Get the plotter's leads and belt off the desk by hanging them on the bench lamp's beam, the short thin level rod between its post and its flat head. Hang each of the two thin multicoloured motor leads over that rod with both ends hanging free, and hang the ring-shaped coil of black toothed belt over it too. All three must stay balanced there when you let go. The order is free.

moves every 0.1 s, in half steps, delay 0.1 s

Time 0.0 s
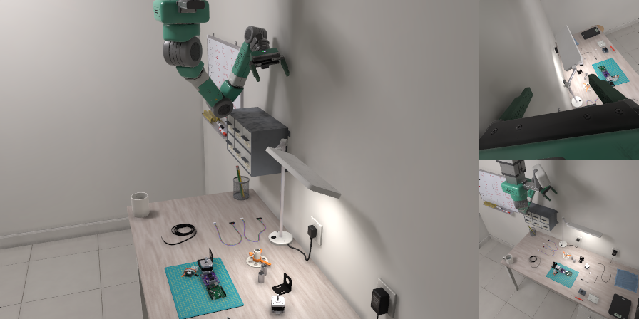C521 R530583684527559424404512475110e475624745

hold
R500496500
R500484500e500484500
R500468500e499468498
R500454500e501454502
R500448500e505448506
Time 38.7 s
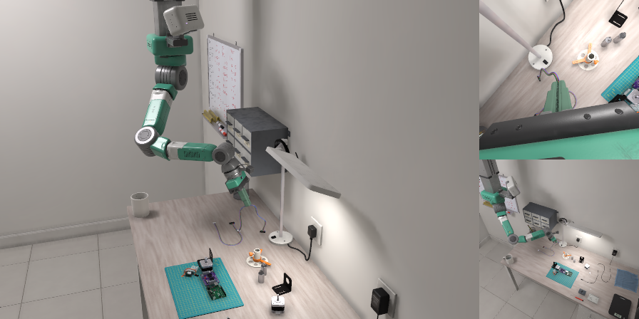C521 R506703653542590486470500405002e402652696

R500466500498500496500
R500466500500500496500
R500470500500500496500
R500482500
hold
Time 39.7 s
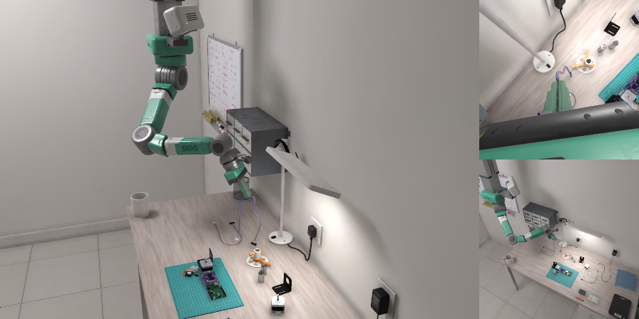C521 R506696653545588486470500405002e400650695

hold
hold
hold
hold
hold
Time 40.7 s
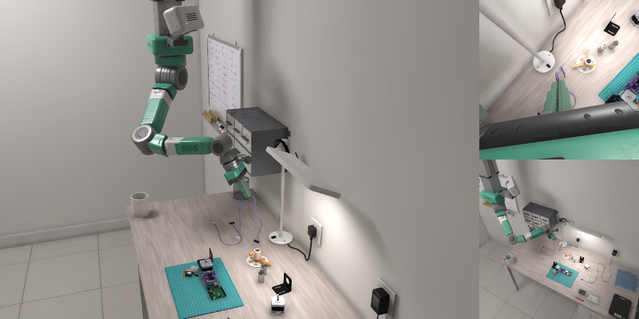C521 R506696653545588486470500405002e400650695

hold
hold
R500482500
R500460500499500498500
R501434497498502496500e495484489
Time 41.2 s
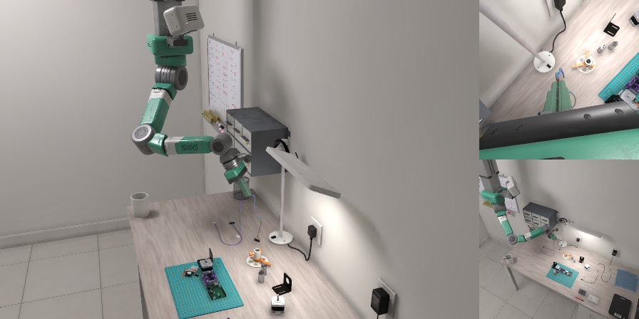C521 R506692653545588486470500405002e400649694

R502414499498502495500e495478485
R502398499498502496500e497468479
R504390498498502496500e499458474
R504390498499502494500
R504388498498502495500
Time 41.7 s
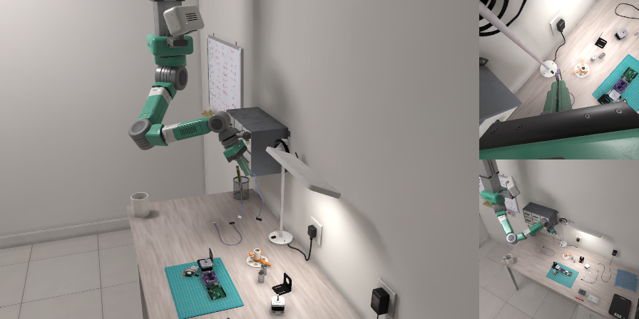C521 R506666652549586483467500405002e399640689

R504388498498504495500
R505388498498504495500
R504390500499502494500
R504388500499502494500
R504390498498502495500
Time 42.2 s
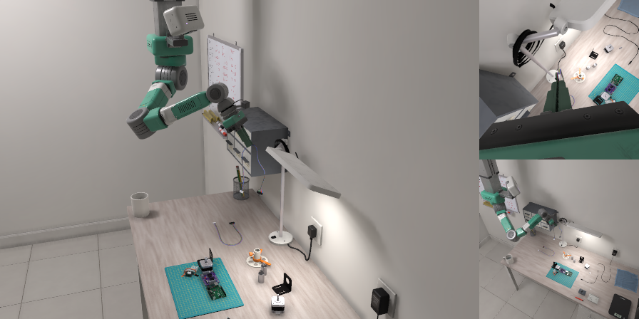C521 R507636652552583480465500406002e401625682

R505388498498502495500e520444480
R505390498498502496500
R507392497500504496500
R509392496
R514396496499502498500
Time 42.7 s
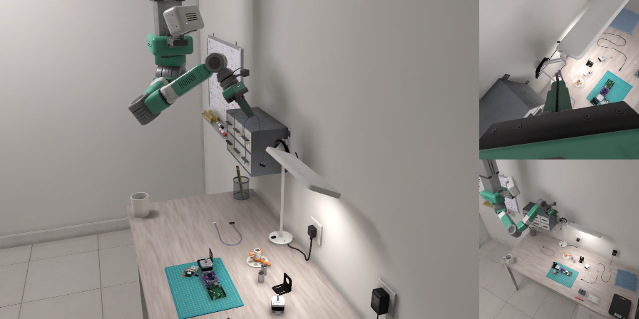C521 R509607651555581478462500407002e406608677

R519404494
R527412492501502502500
R533422490502502504500
R538432487502500504500
R543450488500500504500
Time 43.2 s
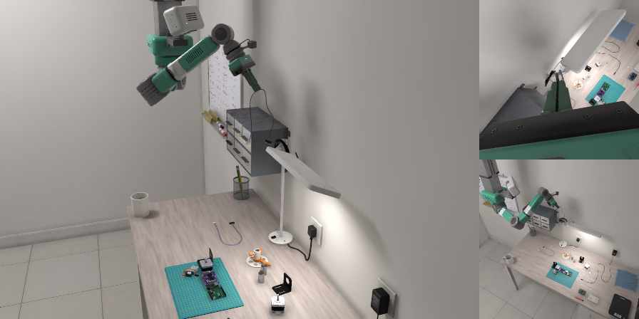C521 R516585649553582479462501408002e418589676

R544466487
R543484488
R538494487500500500500
R533500490e537498503
R525500491e528500503
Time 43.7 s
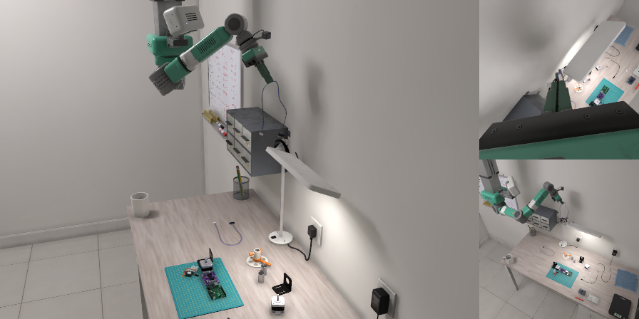C521 R527580646551583479462500408002e429583677

R517500495
R509500496
R505500498
hold
R500500500
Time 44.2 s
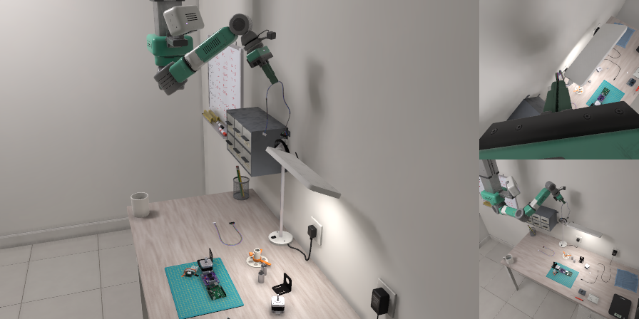C521 R529580645552583478462500408002e432582678

hold
hold
hold
hold
hold
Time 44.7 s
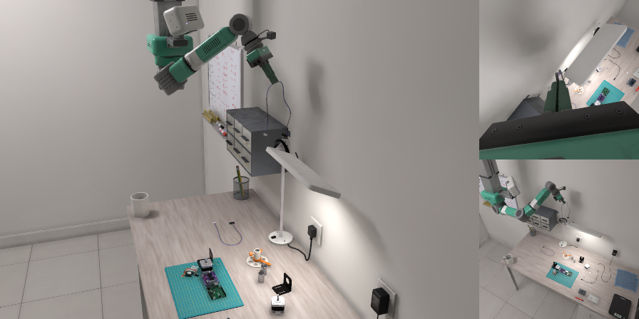C521 R529580645552583478462500408002e432582678

hold
R509514496
R518528492
R525540491
R525546491
R518554492
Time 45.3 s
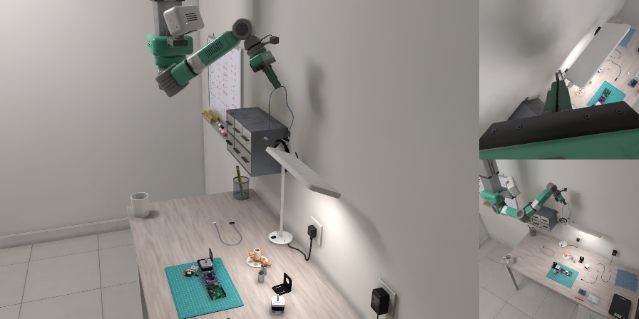C521 R533587644551583479462500408002e434586677

R511562495
R496574502501500502500
R485586506502500505500
R479596507503500507500
R482602508503500507500e475560498
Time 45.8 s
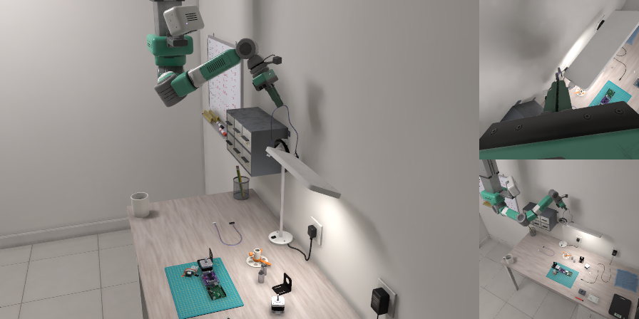C521 R533606643549584479462500408002e429598676

R485604506503500507500e485558500
R491602504504500509500e493554503
R496590502504500509500
R500574500503500507500
R500552500
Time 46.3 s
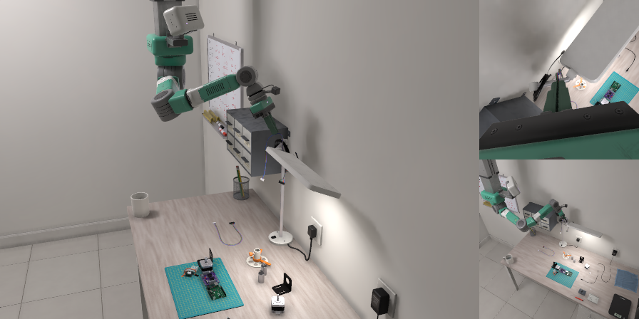C521 R531632645543588482462500408002e427611677

R500538500501500502500
R500528500
R500522500
R500514500
hold
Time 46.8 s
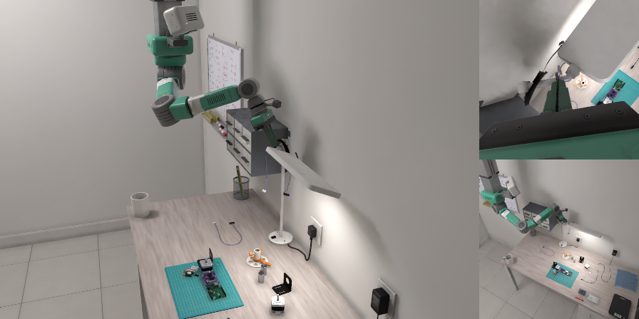C521 R531640645542589482462500408002e426614677

hold
hold
hold
hold
hold
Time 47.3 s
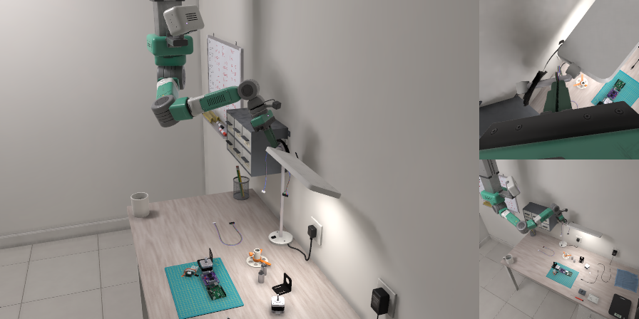C521 R531640645542589482462500408002e426614677

hold
hold
hold
R500502500500500500511
hold
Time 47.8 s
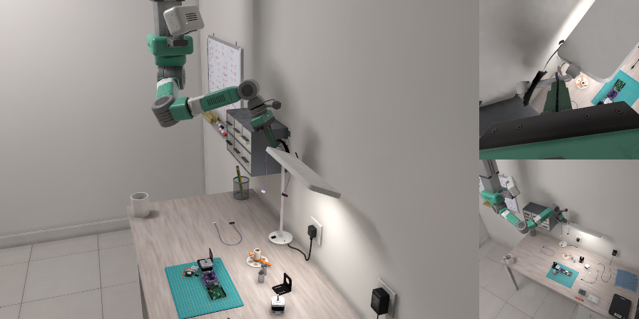C521 R531641645542589482462500408008e426614677

hold
hold
hold
R498488501
R497472499499500498500
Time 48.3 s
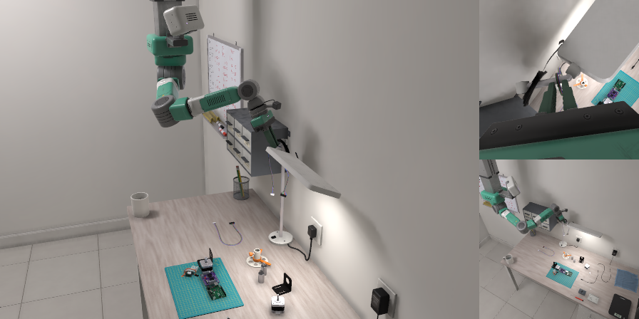C521 R531640645542589482462500408013e426614677

R492456501498500496500
R484448507497500493500
R463452516495500489500
R437466526494500485500
R422482532495500483500e405546514
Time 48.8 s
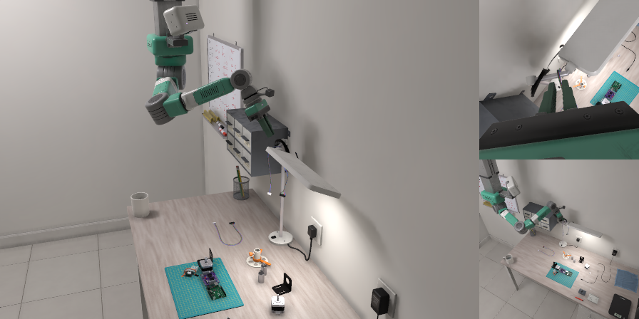C521 R523629648549585479461499408013e416613677

R419488534494500481500e405554522
R434490529495500485500
R448494521495500489500
R471498513497500493500
R487500506
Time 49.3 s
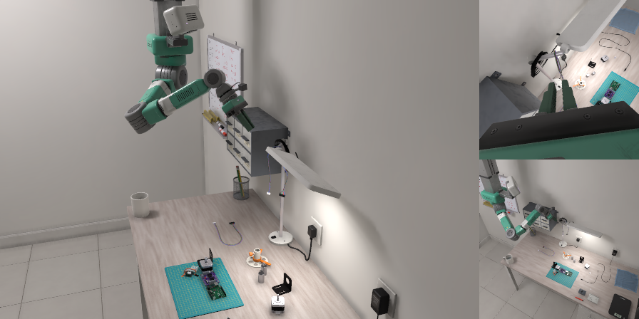C521 R507626654559576474461499408013e398623682

hold
hold
R499504503501500502506
R491514509
R479528518
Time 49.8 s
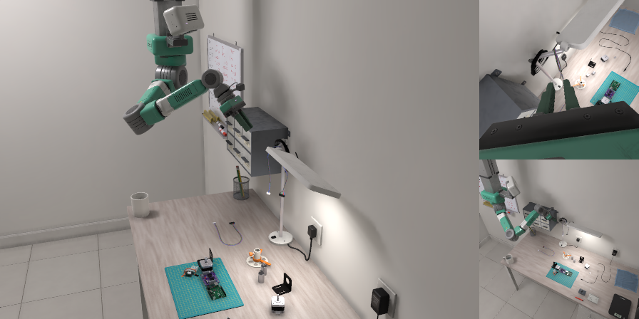C521 R506627655559577475461500408019e397624683

R465550531
R454568540500498500500
R450584540502496499500
R449592533503494501500
R454602520501490502500
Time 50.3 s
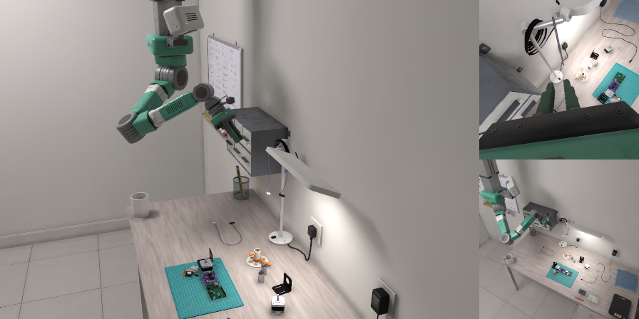C521 R495645664560577476463500407019e384639694

R462608508500486504500
R468610497502484504500
R471610489502482505500
R472610486501482506500e485534540
R474612485501482506500e491532535
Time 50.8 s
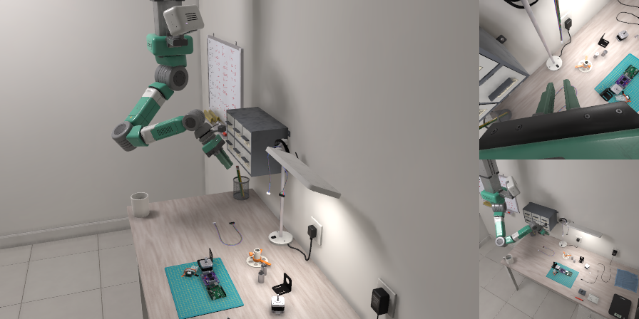C521 R487674663560579486477500403019e377652708

R476610485501484508500
R476612480502486510500
R480610478501490513500
R482612479502492514500
R486614478502492519500
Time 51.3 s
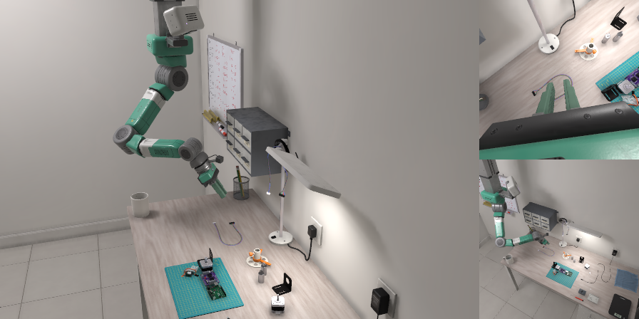C521 R481704658554584494489500401019e378656711

R489610474503494521500e540508482
R490606474502496523500
R494598476502498523500
R496574480500500520500
R495552485499500513500
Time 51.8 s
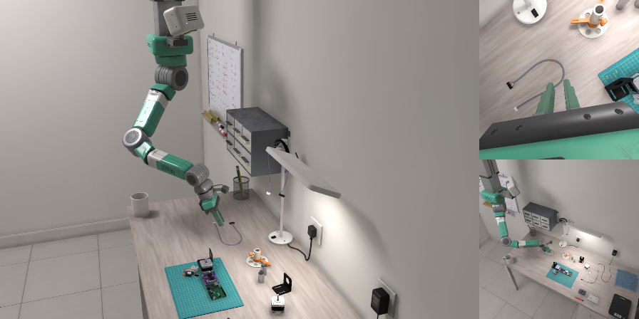C521 R479730652537593498493500400019e390657705

R497526493
hold
R500500500
hold
R502502499501502502500
R508508499501500506500
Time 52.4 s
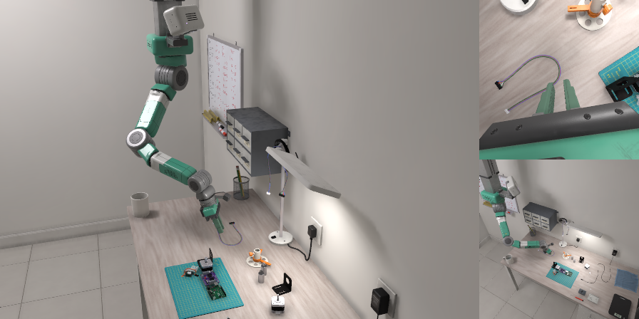C521 R478734651534594497493500400019e392657704

R514518498500500511500
R523530498501500517500
R530538498502500523500
R533540496501498526500
R531538495502498523500
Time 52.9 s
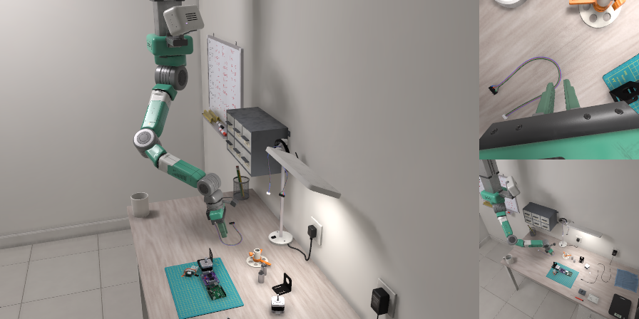C521 R484741651521598499493500400019e407655697

R522534499501500517500
R515528500500500511500
R504526500499500507500
R502522499
R500514500
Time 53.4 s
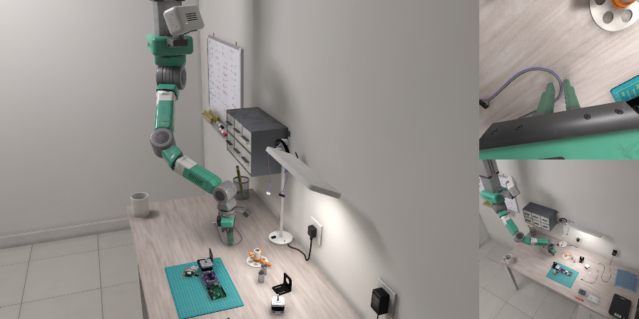C521 R488749650509600499493500400019e419654696

hold
hold
R500504500500500500497
R500504500500500500496
hold
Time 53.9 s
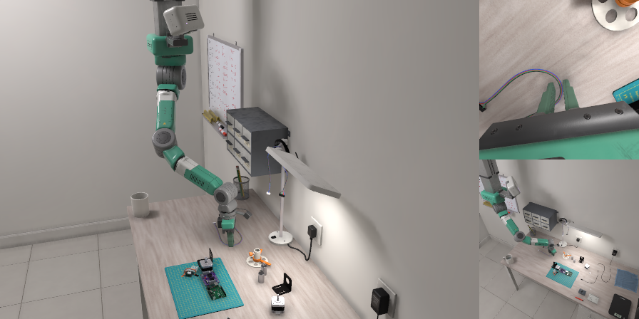C521 R488750650508600500493500400015e419654696

R500504500499500498497
hold
R500504500500500500497
hold
R500504500500500500497
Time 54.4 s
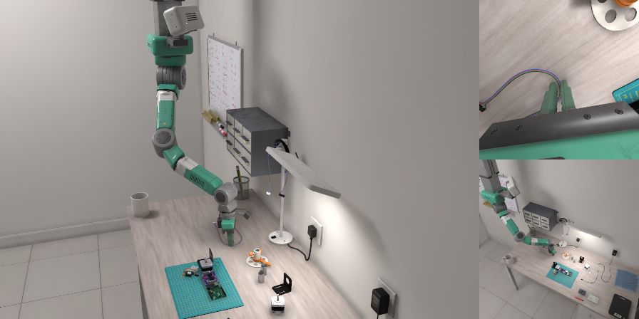C521 R488750650508600500493500400009e419654696

hold
R499504503499500498497
hold
hold
R499502503
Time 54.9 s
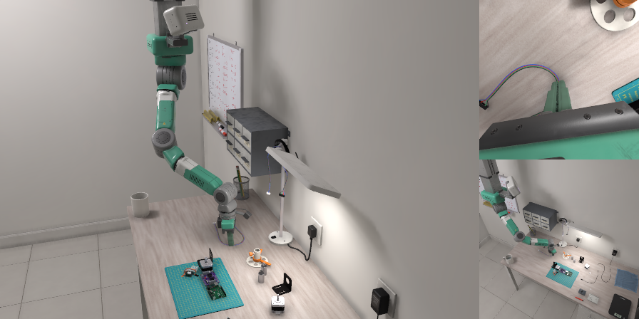C521 R488750650509600499493500400001e419654696

R500488504
R500470509501500497508
R499448518500500489500
R496434530500500480500e416510518
R494422540499500474508
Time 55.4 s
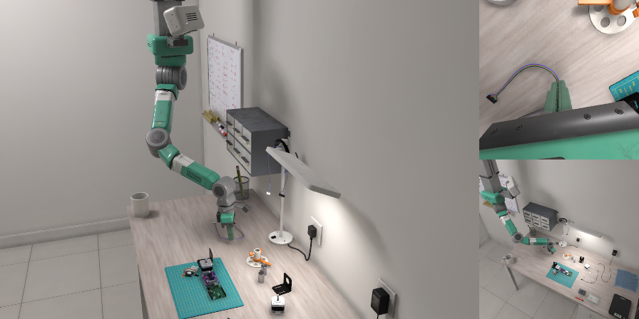C521 R488740654516599499493500400002e408655697

R494414542499500472500
R498408534499500474500
R499408527500498476500
R498412516499498478500
R499420512501500482500
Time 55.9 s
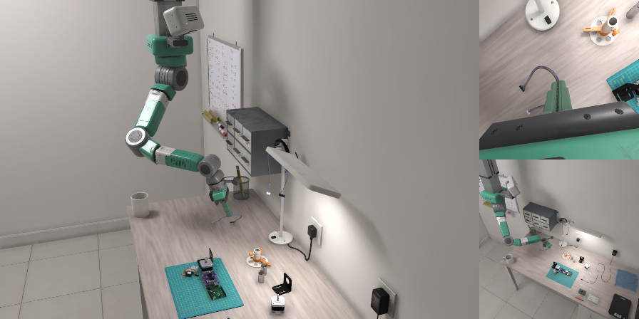C521 R487717661537593497494499400002e389655703

R501438506501500488500e478496510
R501452502500500491500
R501462502
R498464501500500496500
R500464500500500496500
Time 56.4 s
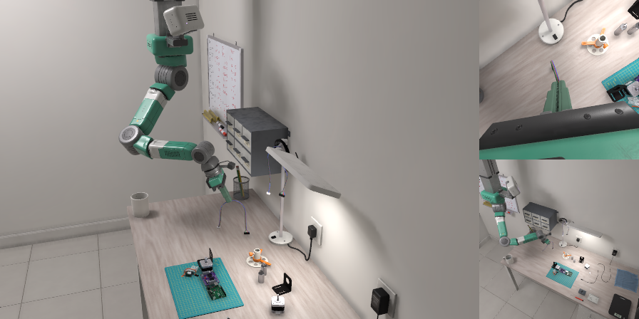C521 R487704662544590497493500400002e384653704

R501466502500500496500
R502466499500500496500
R502468499
R500482500499500498500
R500494500
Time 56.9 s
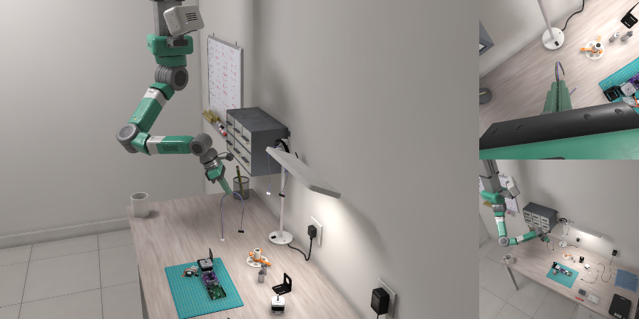C521 R487696662547588497493500400002e382651703

hold
R500500500
hold
hold
hold
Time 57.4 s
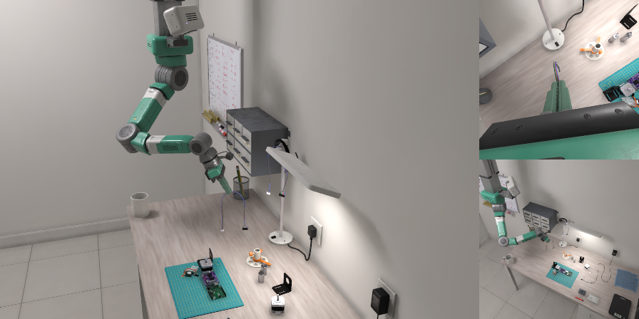C521 R487696662547588497493500400002e382651703

hold
hold
hold
hold
hold
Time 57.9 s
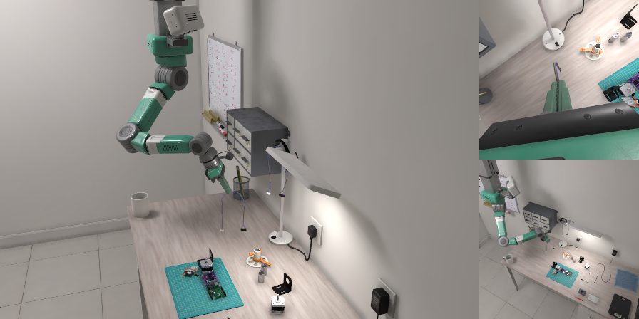C521 R487696662547588497493500400002e382651703

hold
hold
hold
hold
hold
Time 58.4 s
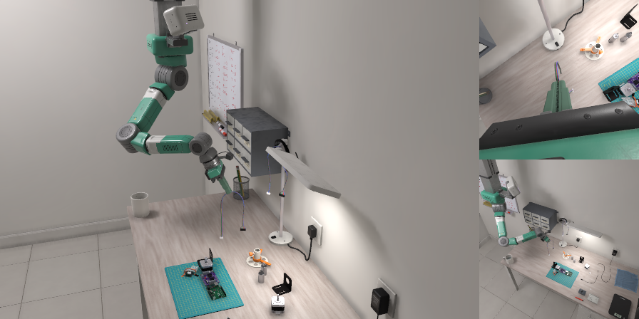C521 R487696662547588497493500400002e382651703

hold
hold
R500482500
R500458500499504498500
R501432497500506496500
